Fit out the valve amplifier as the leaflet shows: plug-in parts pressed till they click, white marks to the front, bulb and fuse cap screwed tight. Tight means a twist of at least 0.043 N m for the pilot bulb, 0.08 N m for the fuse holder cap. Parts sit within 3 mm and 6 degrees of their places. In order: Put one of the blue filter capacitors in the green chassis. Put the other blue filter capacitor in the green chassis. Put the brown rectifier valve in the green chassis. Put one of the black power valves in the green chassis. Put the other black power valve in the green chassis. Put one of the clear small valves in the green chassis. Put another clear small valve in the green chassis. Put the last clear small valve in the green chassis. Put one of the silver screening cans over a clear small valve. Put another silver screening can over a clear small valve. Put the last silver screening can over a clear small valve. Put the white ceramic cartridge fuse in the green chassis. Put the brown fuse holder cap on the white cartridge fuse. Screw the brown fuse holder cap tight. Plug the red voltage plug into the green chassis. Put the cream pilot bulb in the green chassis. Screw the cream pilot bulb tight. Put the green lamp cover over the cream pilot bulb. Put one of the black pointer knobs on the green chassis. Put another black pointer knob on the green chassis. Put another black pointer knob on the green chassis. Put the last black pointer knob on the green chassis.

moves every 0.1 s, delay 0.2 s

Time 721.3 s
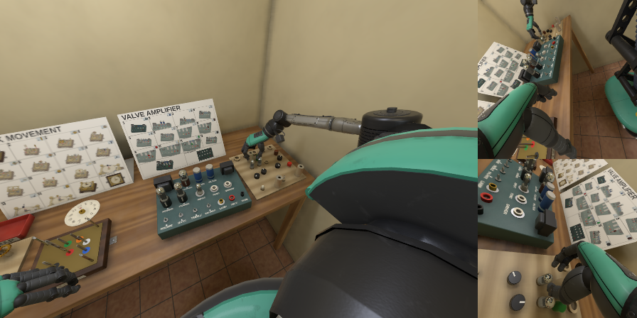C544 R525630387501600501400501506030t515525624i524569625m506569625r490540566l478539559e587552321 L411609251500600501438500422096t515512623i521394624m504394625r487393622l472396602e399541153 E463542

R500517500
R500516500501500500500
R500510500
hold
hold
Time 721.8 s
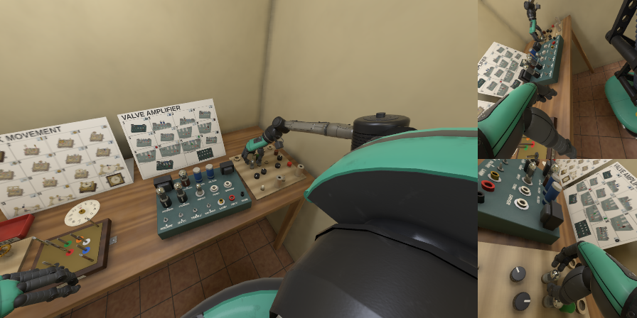C544 R525638387501600501400501506030t515525624i524569625m506569625r490540566l478539559e584556322 L411609251500600501438500422096t515512623i521394624m504394625r487393622l472396602e399541153 E463542

hold
Rt500504500i500495500m500495500
Rt500510500i500489500m500490500
Rt501503500i500498500m500499500
Rt502513497i499494498m500495498r500500498l501500498
Rt500498500i500499500m500496500r500500501l501500500
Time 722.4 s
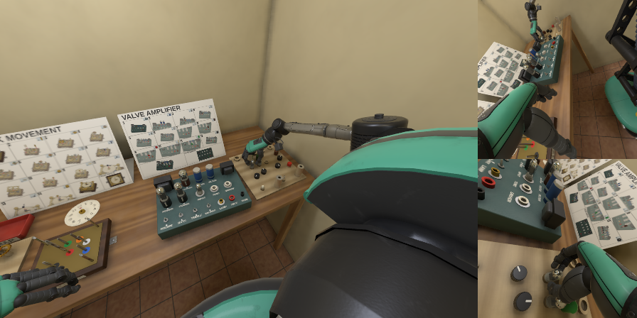C544 R525639387501600501400501505020t515529624i524564626m506564625r490540566l478539559e584556322 L411609251500600501438500422096t515512623i521394624m504394625r487393622l472396602e399541153 E463542

Rt500505499i499495499m500497499r500501500
Rt501514495i499491497m500494497r500501498l500500498
Rt502520493i498491497m500494497r500500497
R500496500m500493497r500500497
R500489500i498491497m499492497r500500497l501500498
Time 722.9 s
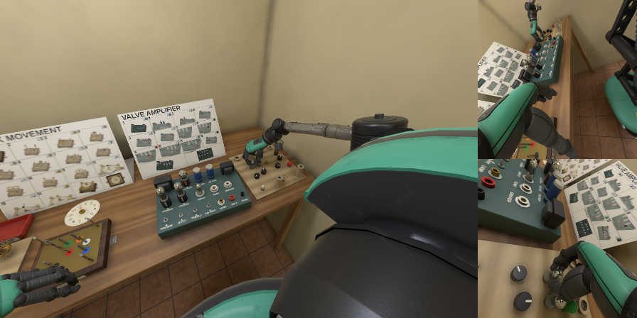C544 R525639387501600501400501505014t515532624i524561625m506561624r490541565l479539559e584556322 L411609251500600501438500422096t515512623i521394624m504394625r487393622l472396602e399541153 E463542

R499479500i499490497r500500497l501501498
R499471499500501500500r500500497l501501498
R496465495500504500500m500492497r500500497l500500498
R490460490499508500500
R481461481499510500500t502519493i498490496m500491496r500501497l500500498
